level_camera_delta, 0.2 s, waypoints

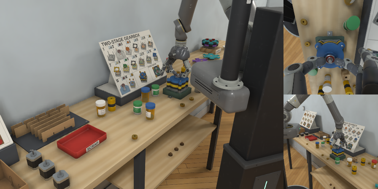R 214 536 1355, 0 100 0, -73 0 68, 23, tips 0 -26 158, 30 95 177, 0 20 160, -30 95 176. Base. Camera 647, 1 44 90, 100 -1 0

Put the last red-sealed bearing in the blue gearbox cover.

R500504500500500500485t500504498i500500500m500493497r500500500 B500500500
